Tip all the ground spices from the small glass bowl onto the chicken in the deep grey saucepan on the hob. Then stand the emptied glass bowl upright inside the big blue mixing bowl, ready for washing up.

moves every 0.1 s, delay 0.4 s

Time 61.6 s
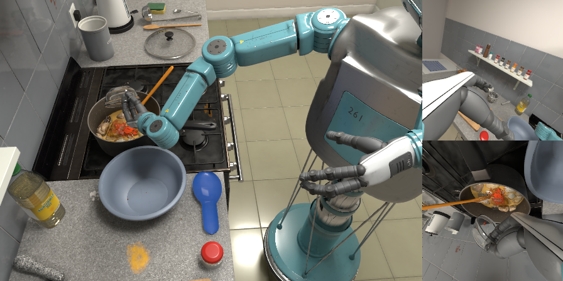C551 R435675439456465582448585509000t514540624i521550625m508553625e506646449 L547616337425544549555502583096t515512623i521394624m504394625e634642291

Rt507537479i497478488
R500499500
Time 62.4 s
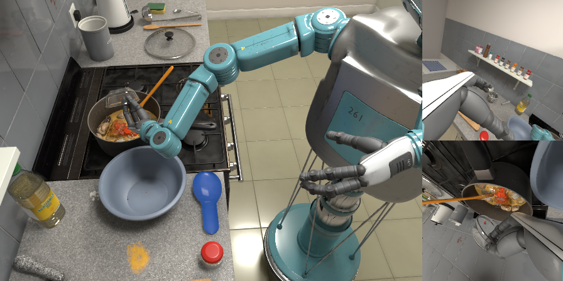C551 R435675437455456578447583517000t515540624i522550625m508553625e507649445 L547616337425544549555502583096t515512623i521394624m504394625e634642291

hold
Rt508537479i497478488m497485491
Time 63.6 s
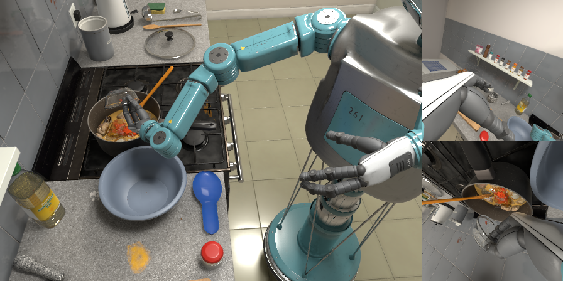C551 R435675437455456578447583517000t515540624i521551625m508553625e507649445 L547616337425544549555502583096t515512623i521394624m504394625e634642291

hold
hold
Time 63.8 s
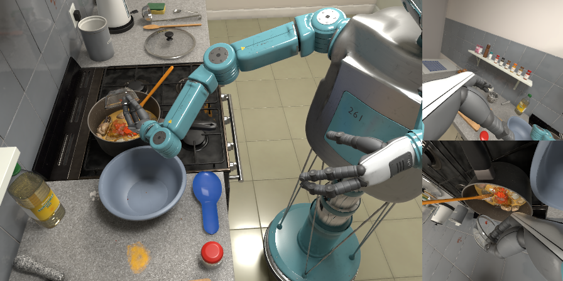C551 R435675437455456578447583517000t515540624i521551625m508553625e507649445 L547616337425544549555502583096t515512623i521394624m504394625e634642291

hold
hold
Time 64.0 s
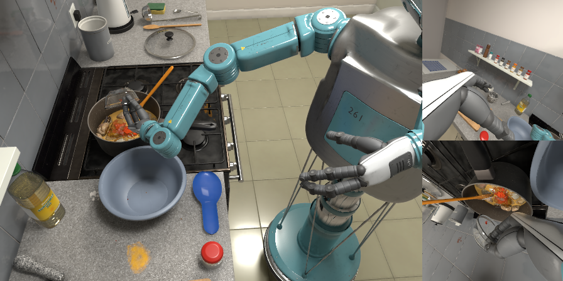C551 R435675437455456578447583517000t515540624i521551625m508553625e507649445 L547616337425544549555502583096t515512623i521394624m504394625e634642291

hold
hold
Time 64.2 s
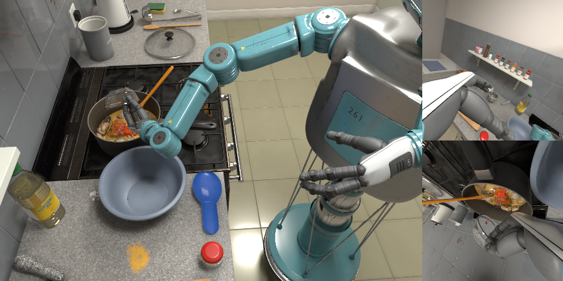C551 R435675437455456578447583517000t515540624i521551625m508553625e507649445 L547616337425544549555502583096t515512623i521394624m504394625e634642291

hold
hold
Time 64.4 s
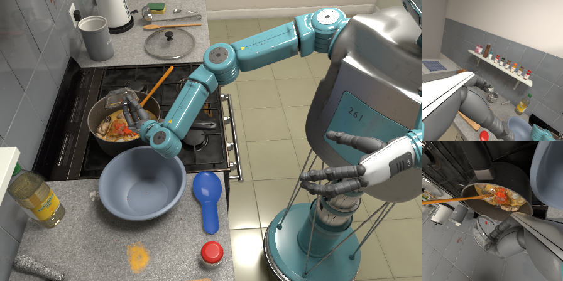C551 R435675437455456578447583517000t515540624i521551625m508553625e507649445 L547616337425544549555502583096t515512623i521394624m504394625e634642291

hold
hold
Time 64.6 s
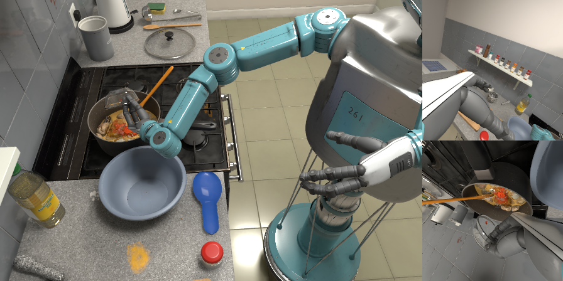C551 R435675437455456578447583517000t515540624i521551625m508553625e507649445 L547616337425544549555502583096t515512623i521394624m504394625e634642291

hold
hold
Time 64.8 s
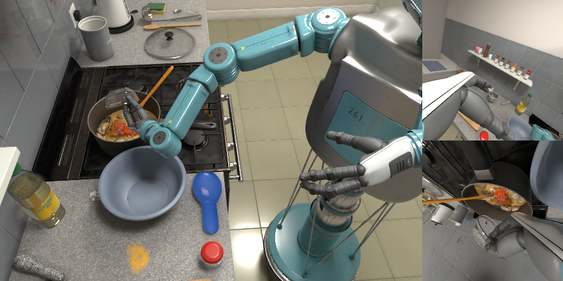C551 R435675437455456578447583517000t515540624i521551625m508553625e507649445 L547616337425544549555502583096t515512623i521394624m504394625e634642291

hold
hold
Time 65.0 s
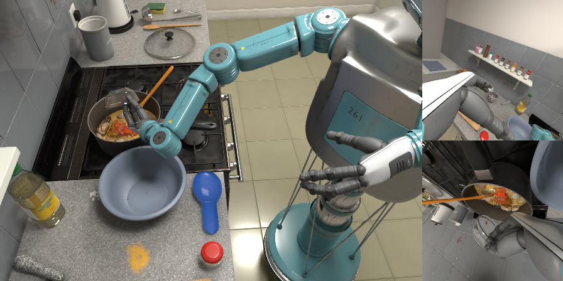C551 R435675437455456578447583517000t515540624i521551625m508553625e507649445 L547616337425544549555502583096t515512623i521394624m504394625e634642291

hold
hold
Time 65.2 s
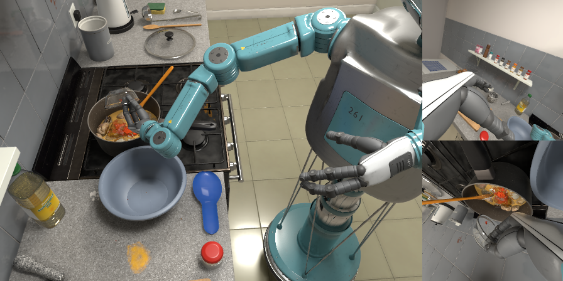C551 R435675437455456578447583517000t515540624i521551625m508553625e507649445 L547616337425544549555502583096t515512623i521394624m504394625e634642291

hold
hold
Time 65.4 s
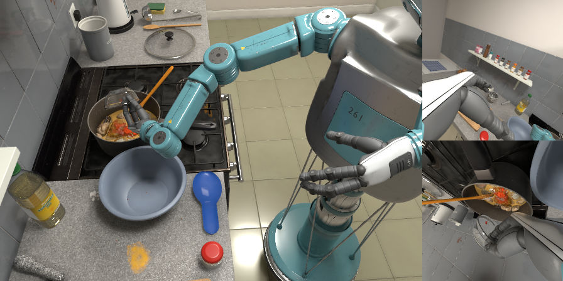C551 R435675437455456578447583517000t515540624i521551625m508553625e507649445 L547616337425544549555502583096t515512623i521394624m504394625e634642291

hold
Rt509537478i498479488m498484490
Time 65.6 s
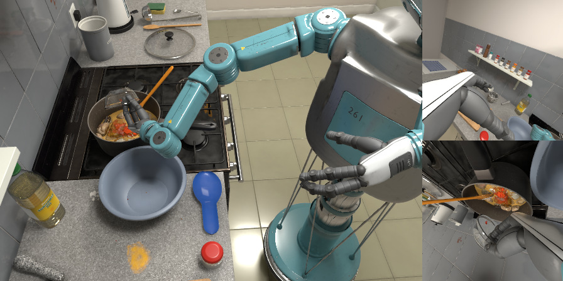C551 R435675437455456578447583517000t515540624i521551625m508553625e507649445 L547616337425544549555502583096t515512623i521394624m504394625e634642291

hold
hold
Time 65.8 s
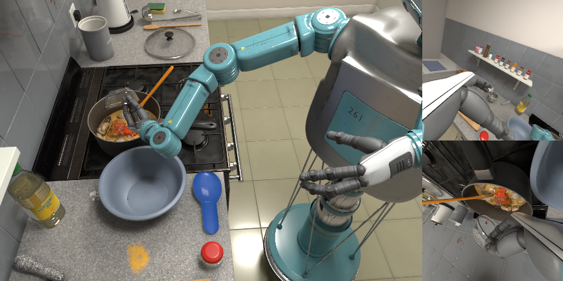C551 R435675437455456578447583517000t515540624i521551625m508553625e507649445 L547616337425544549555502583096t515512623i521394624m504394625e634642291

Rm501487493
hold
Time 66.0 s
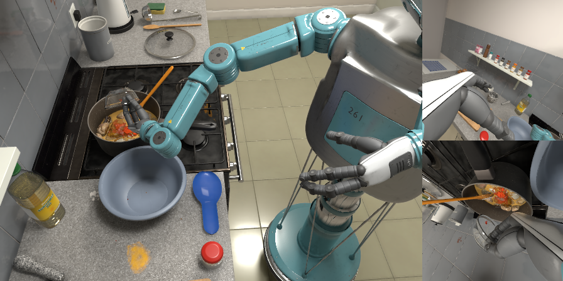C551 R435675437455456578447583517000t515540624i521551625m508553625e507649445 L547616337425544549555502583096t515512623i521394624m504394625e634642291

hold
Rt506537479i498476488
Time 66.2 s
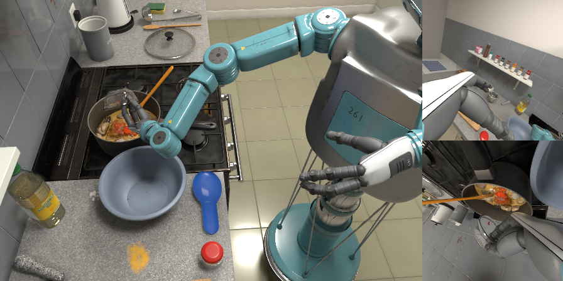C551 R435675437455456578447583517000t515540624i521551625m505552625e507649445 L547616337425544549555502583096t515512623i521394624m504394625e634642291

hold
hold
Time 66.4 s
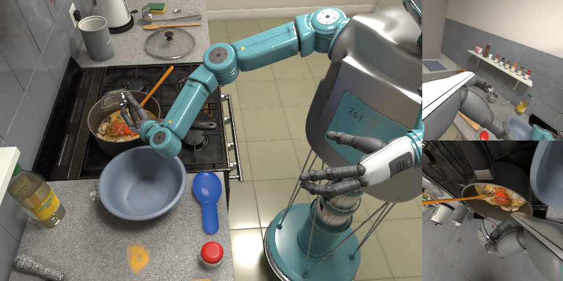C551 R435675437455456578447583517000t516540624i520552625m503551624e507649445 L547616337425544549555502583096t515512623i521394624m504394625e634642291

hold
hold
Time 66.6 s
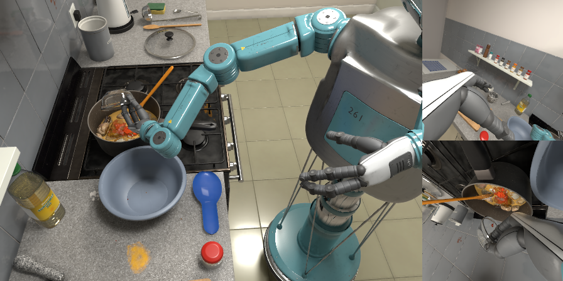C551 R435675437455456578447583517000t517540624i520552625m505551624e507649445 L547616337425544549555502583096t515512623i521394624m504394625e634642291

hold
hold
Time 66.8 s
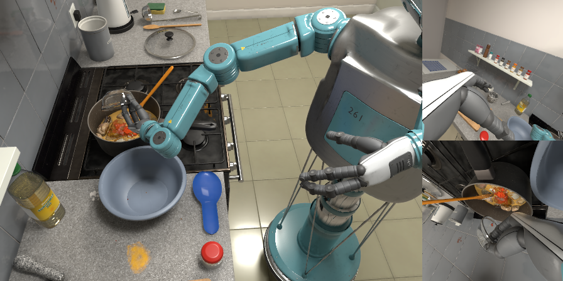C551 R435675437455456578447583517000t517540624i521552625m505551624e507649445 L547616337425544549555502583096t515512623i521394624m504394625e634642291

hold
hold
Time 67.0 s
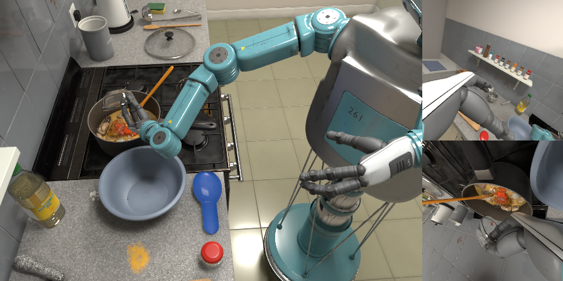C551 R435675437455456578447583517000t517540624i522552625m505551624e507649445 L547616337425544549555502583096t515512623i521394624m504394625e634642291

Rt505537478i497477487m500488493
hold
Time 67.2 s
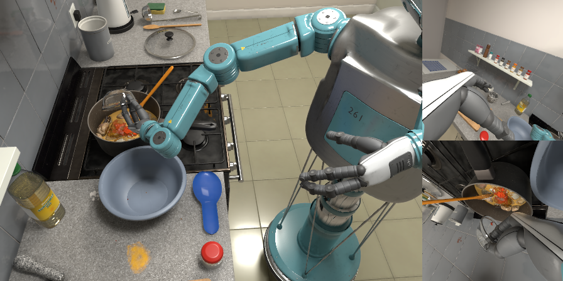C551 R435675437455456578447583517000t517540624i522552625m505551624e507649445 L547616337425544549555502583096t515512623i521394624m504394625e634642291

hold
hold
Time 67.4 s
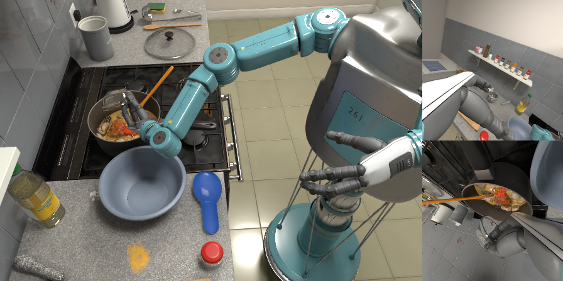C551 R435675437455456578447583517000t517540624i522552625m505551624e507649445 L547616337425544549555502583096t515512623i521394624m504394625e634642291

hold
hold
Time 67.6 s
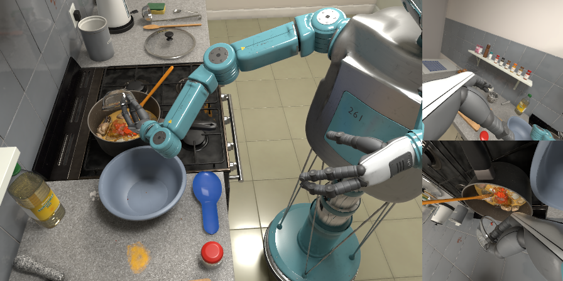C551 R435675437455456578447583517000t517540624i522552625m505551624e507649445 L547616337425544549555502583096t515512623i521394624m504394625e634642291

hold
hold
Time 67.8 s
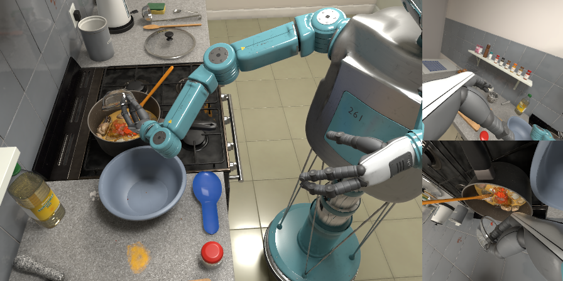C551 R435675437455456578447583517000t516540624i521552625m505551624e507649445 L547616337425544549555502583096t515512623i521394624m504394625e634642291

Rt504537478
hold
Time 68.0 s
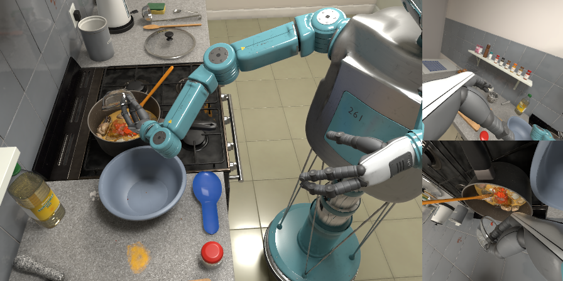C551 R435675437455456578447583517000t516540624i521552625m504551624e507649445 L547616337425544549555502583096t515512623i521394624m504394625e634642291

hold
hold
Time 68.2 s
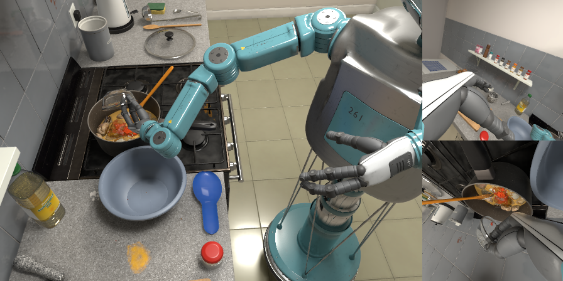C551 R435675437455456578447583517000t516540624i521552625m504551624e507649445 L547616337425544549555502583096t515512623i521394624m504394625e634642291

hold
hold
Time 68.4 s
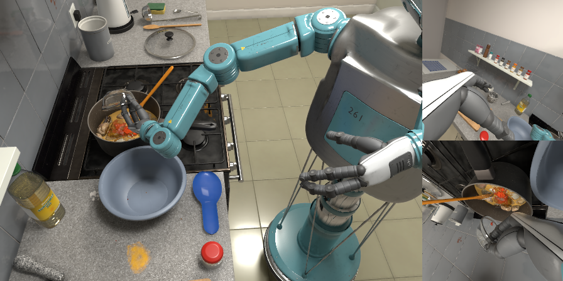C551 R435675437455456578447583517000t516540624i521552625m504551624e507649445 L547616337425544549555502583096t515512623i521394624m504394625e634642291

hold
hold
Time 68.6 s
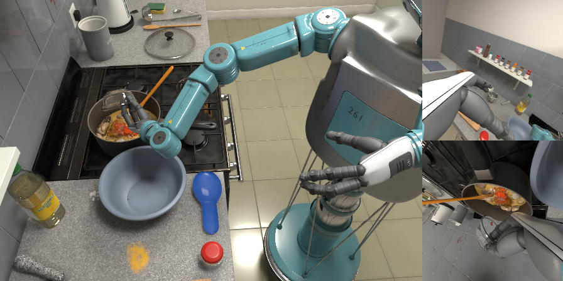C551 R435675437455456578447583517000t516540624i521552625m504551624e507649445 L547616337425544549555502583096t515512623i521394624m504394625e634642291

hold
hold
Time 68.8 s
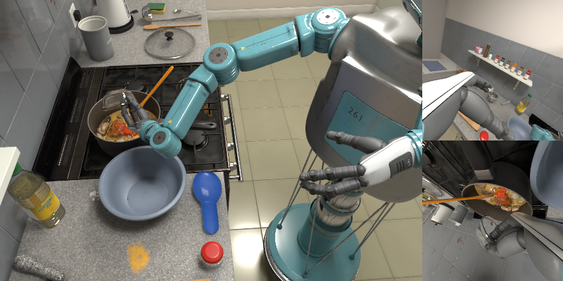C551 R435675437455456578447583517000t516540624i521552625m504551624e507649445 L547616337425544549555502583096t515512623i521394624m504394625e634642291

hold
hold
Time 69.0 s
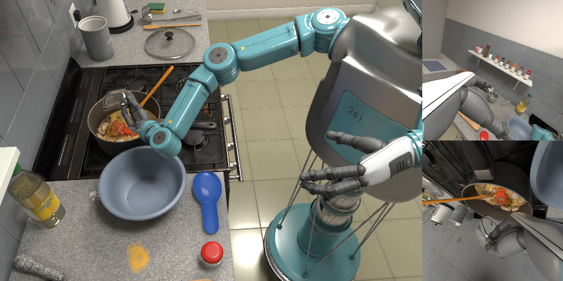C551 R435675437455456578447583517000t516540624i521552625m504551624e507649445 L547616337425544549555502583096t515512623i521394624m504394625e634642291

hold
hold
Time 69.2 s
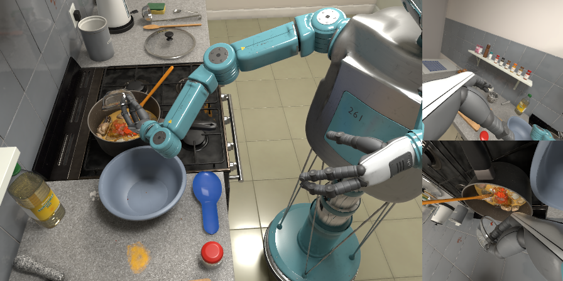C551 R435675437455456578447583517000t516540624i521552625m504551624e507649445 L547616337425544549555502583096t515512623i521394624m504394625e634642291

Rt503537479m501488494
hold
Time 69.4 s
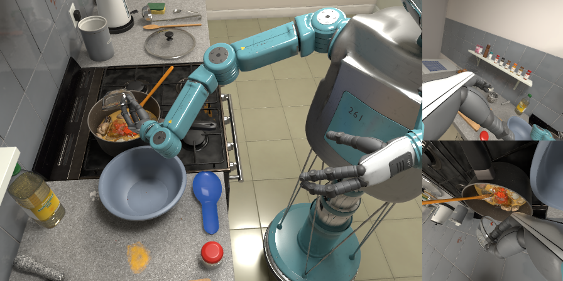C551 R435675437455456578447583517000t516540624i521552625m504551624e507649445 L547616337425544549555502583096t515512623i521394624m504394625e634642291

hold
Rm497489494
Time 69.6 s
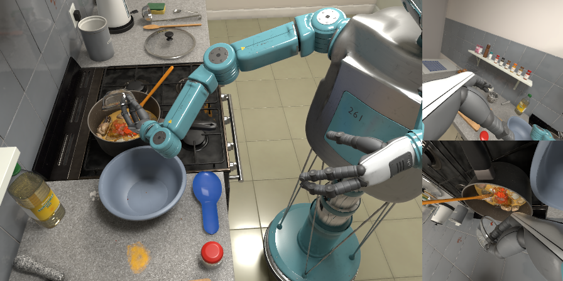C551 R435675437455456578447583517000t516540624i521552625m504551624e507649445 L547616337425544549555502583096t515512623i521394624m504394625e634642291

hold
hold
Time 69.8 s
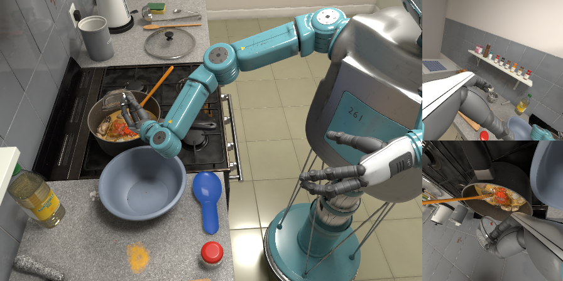C551 R435675437455456578447583517000t516540624i521551625m505551624e507649445 L547616337425544549555502583096t515512623i521394624m504394625e634642291

Ri498479488m498487492
hold
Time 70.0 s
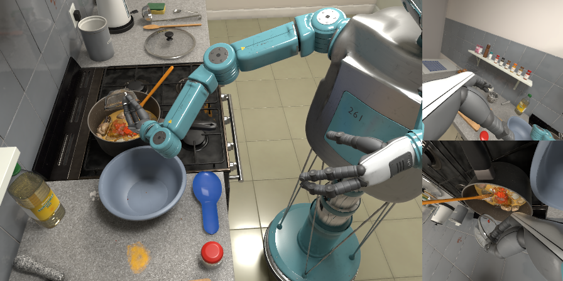C551 R435675437455456578447583517000t515540624i521551625m509552625e507649445 L547616337425544549555502583096t515512623i521394624m504394625e634642291

hold
R500499499503500501500
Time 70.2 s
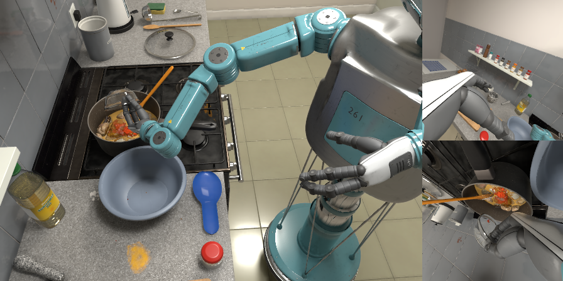C551 R435675437455456578447583517000t514540624i521551625m507553625e507649445 L547616337425544549555502583096t515512623i521394624m504394625e634642291

R500499497506500501500
R501498495510500501500
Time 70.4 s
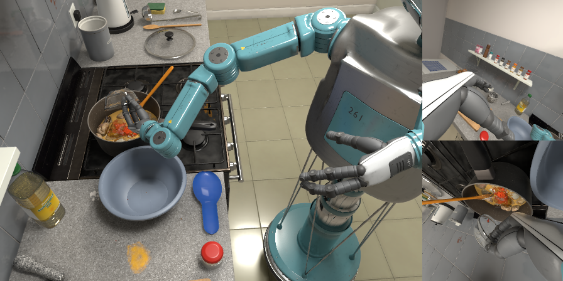C551 R435675437455456578447583517000t514540624i521551625m506553625e507649445 L547616337425544549555502583096t515512623i521394624m504394625e634642291

R501497494512500502500
R501498495512500502500
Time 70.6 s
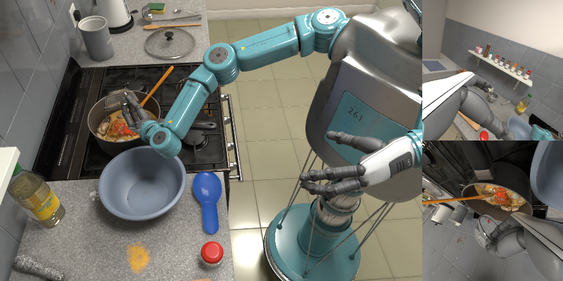C551 R435675437455456578447583517000t514540624i520551625m506553625e507649445 L547616337425544549555502583096t515512623i521394624m504394625e634642291

R501499497511500502500
R501499497508500501500t506537479i499479489
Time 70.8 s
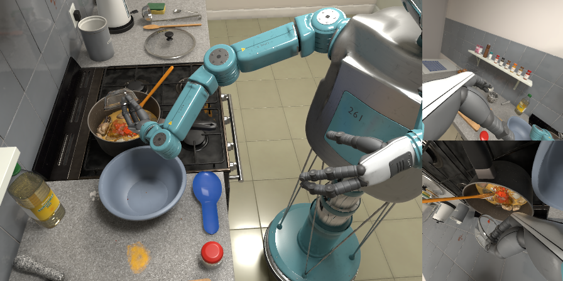C551 R435675436455452576446582520000t514540624i520551625m506553625e508649444 L547616337425544549555502583096t515512623i521394624m504394625e634642291

R500498498505500501500
R500499499503500501500
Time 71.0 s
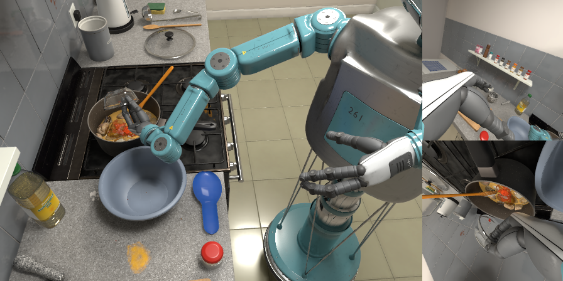C551 R436674435456445571445579527000t514540624i520551625m506553625e508651441 L547616337425544549555502583096t515512623i521394624m504394625e634642291

hold
hold
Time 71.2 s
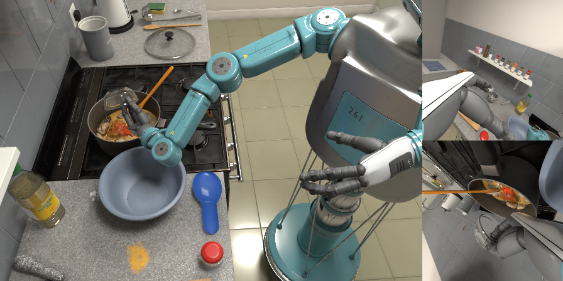C551 R436674434457439567444576533000t514540624i520551625m506553625e509652438 L547616337425544549555502583096t515512623i521394624m504394625e634642291

hold
hold
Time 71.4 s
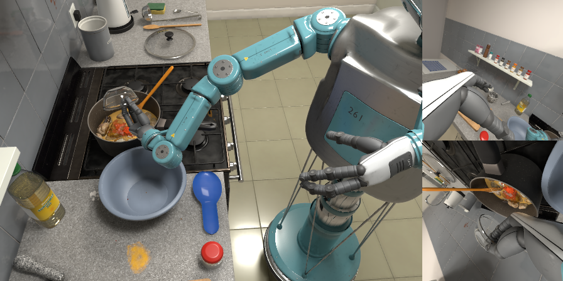C551 R436673433457436564444574536000t514540624i520551625m506553625e510653437 L547616337425544549555502583096t515512623i521394624m504394625e634642291

hold
hold
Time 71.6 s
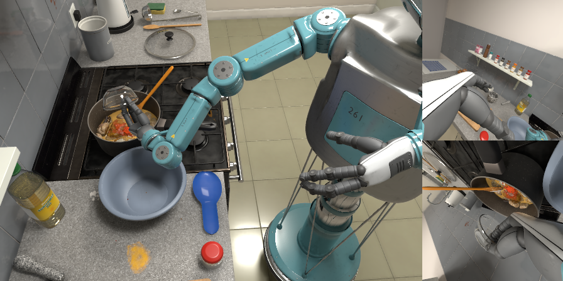C551 R436673433458435563444574537000t514540624i520551625m506553625e510653437 L547616337425544549555502583096t515512623i521394624m504394625e634642291

hold
hold
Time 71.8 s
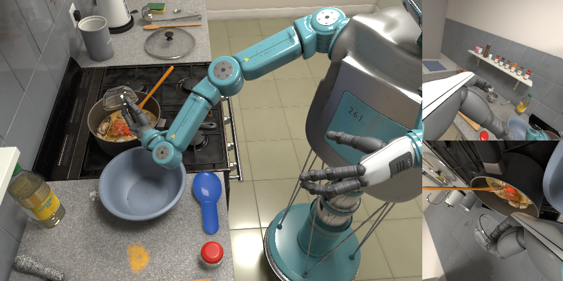C551 R436673433458435563443574537000t514540624i520551625m506553625e510653437 L547616337425544549555502583096t515512623i521394624m504394625e634642291

hold
R500498500494501502500
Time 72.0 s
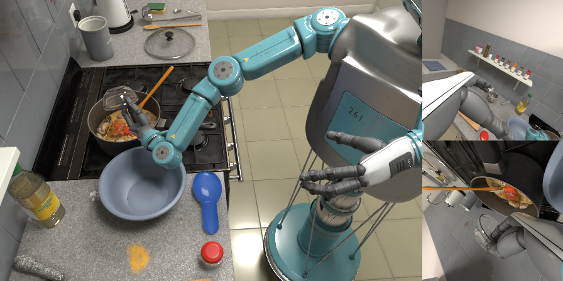C551 R436673433458435563443574537000t514540624i520551625m506553625e510653437 L547616337425544549555502583096t515512623i521394624m504394625e634642291

R500497501488502504500
R500496502484504505500
